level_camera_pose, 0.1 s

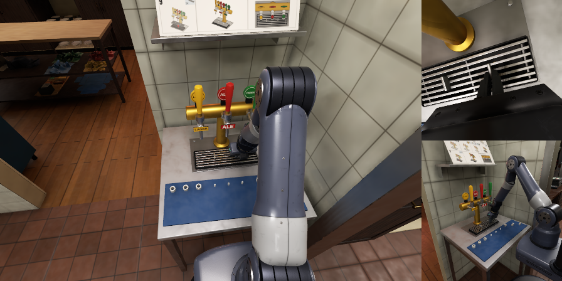R 130 714 562, -6 93 36, 99 2 14, 6. Base. Head -8 47. Camera 756, 0 74 68, 100 0 0
R533679391494593536599502514006 B500500500 E500500

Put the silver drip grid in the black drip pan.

R532678391493593536599502513021
